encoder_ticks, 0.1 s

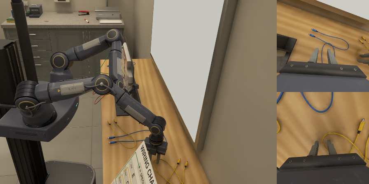R joints -15 87 -54 45 -140 -62 89, 654 -190 18, 0 0 -100, 98 -22 0, 30. L joints 3 63 36 104 67 -65 -54, 551 53 124, 59 16 -79, 40 -91 12, 30. Torso joints 582. Base. Camera 641 -1094 950, -8 86 -51, 99 11 4
1876,3034,1435,2561,450,1347,3056,30,2085,2770,2456,3228,2808,1311,1434,30,582,0,0,2048

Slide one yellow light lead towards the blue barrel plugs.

1878,3041,1437,2563,454,1360,3054,0,2085,2772,2455,3227,2807,1311,1435,30,582,0,0,2048
